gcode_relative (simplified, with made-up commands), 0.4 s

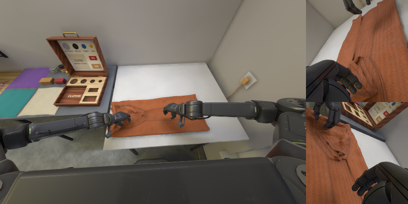R 391 -113 882, 0 0 -100, 72 70 0, 31, tips 13 17 105, 18 61 106, 3 61 106, -11 61 102, -23 63 92. L 381 157 828, 5 -6 -100, -60 80 -8, 31, tips 12 -17 105, 18 -61 105, 3 -61 106, -11 -61 103, -23 -63 92. Base. Head -3 56. Camera 124 -3 1436, 55 -3 -83, -5 -100 0

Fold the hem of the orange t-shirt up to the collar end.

T1 G91 G1 X0.0 Y0.0 Z0.0 A0.0 B0.0 C0.0 S31.5
T2 G91 G1 X4.7 Y15.9 Z43.0 A1.9 B1.4 C1.3 S31.3
